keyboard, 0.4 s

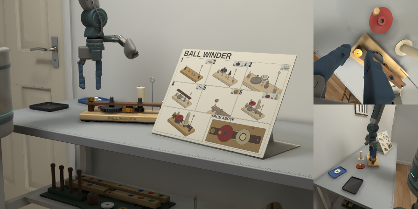R -226 247 1782, 0 100 1, 97 0 23, 40. Base. Camera 367, 0 18 98, 100 1 0

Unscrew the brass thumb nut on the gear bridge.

> a1 f1 s12 e3
